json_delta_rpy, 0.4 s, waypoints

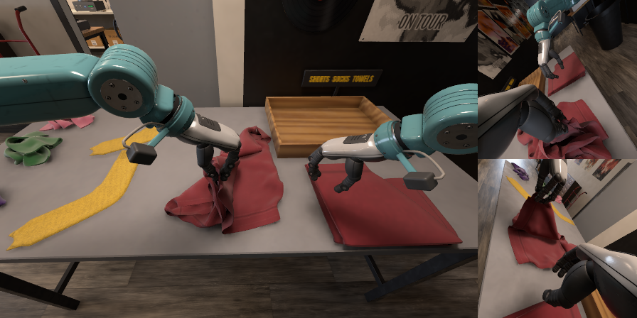R 461 -198 958, 0 -1 -100, 71 70 0, 37, tips 15 21 124, 21 73 125, 4 73 125. L 446 34 996, 0 0 -100, -35 93 0, 0, tips 14 -34 124, 21 -48 125, 4 -48 126. Base. Head 0 43. Camera 189 0 1278, 73 0 -68, 0 -100 0

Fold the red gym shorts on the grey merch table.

{"right": {"position": {"x": -4.6, "y": 41.8, "z": -19.1}, "rotation": {"roll": 0.2, "pitch": 0.0, "yaw": 13.7}, "thumb": {"thumb_x": 0.1, "thumb_y": -0.5, "thumb_z": 0.1}, "index": {"index_x": 0.0, "index_y": -0.4, "index_z": 0.1}, "middle": {"middle_x": 0.0, "middle_y": 0.0, "middle_z": -0.4}}, "left": {"position": {"x": -0.1, "y": 57.7, "z": 2.3}, "rotation": {"roll": 0.2, "pitch": 0.4, "yaw": 5.7}, "thumb": {"thumb_x": 4.2, "thumb_y": -32.9, "thumb_z": -15.0}, "index": {"index_x": -2.4, "index_y": 20.7, "index_z": -11.0}, "middle": {"middle_x": 1.6, "middle_y": 12.3, "middle_z": -7.1}}, "base": {"forward": 0.0, "left": 0.2, "turn_left": 0.0}}
